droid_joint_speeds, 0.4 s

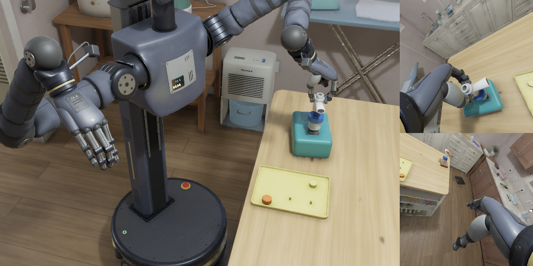R joints 12 90 44 102 94 -109 12, 355 -497 350, 0 0 -100, 100 0 0, 96, tips 15 -12 123, 21 106 124, 4 106 125, -13 107 122, -28 104 102. L joints 135 34 -122 110 88 -88 111, 525 193 208, 0 -1 -100, -72 -69 0, 23, tips 15 -25 124, 23 -62 125, 6 -64 125, -10 -43 56, -22 -41 51. Torso joints 623. Base. Camera 1016 -874 966, -53 57 -62, 73 68 -1

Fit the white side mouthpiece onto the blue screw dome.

[0.00, 0.01, 0.00, 0.00, 0.00, 0.01, 0.00, 0.00, 0.000, 0.000, 0.000, 0.000, 0.000, 0.000, 0.000, 0.000, 0.000, 0.000, 0.000, 0.000, 0.000, 0.000, 0.000, -0.03, 0.00, -0.01, 0.01, -0.03, 0.02, 0.02, 0.92, 0.000, 0.000, 0.000, 0.000, 0.000, 0.000, 0.000, 0.000, 0.000, 0.000, 0.000, 0.000, 0.000, 0.000, 0.000, 0.000, 0.000, 0.000, 0.000]
